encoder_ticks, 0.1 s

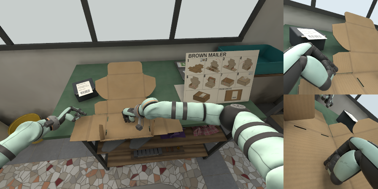R joints 60 35 -74 95 59 -42 44, 465 29 853, -2 20 -98, 64 76 14, 0, tips 18 37 68, 14 41 105, 5 36 63. L joints 17 59 -30 96 124 -23 9, 494 235 901, 9 -87 -49, -100 -7 -7, 0, tips 18 -37 67, 15 -39 104, 5 -37 63. Torso joints 283. Base. Head -6 41. Camera 117 -9 1412, 69 -8 -72, -11 -99 1
2732,2450,1211,3129,2716,1571,2543,0,18,37,68,14,41,105,5,36,63,2245,2720,1702,3140,3455,1790,2149,0,18,-37,67,15,-39,104,5,-37,63,283,0,0,2048,1977,2519

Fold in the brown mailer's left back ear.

2730,2443,1207,3115,2717,1577,2536,0,18,37,67,12,56,107,6,35,62,2331,2737,1621,3079,3470,1774,2270,0,19,-38,68,14,-40,104,5,-37,63,282,0,0,2048,1977,2519
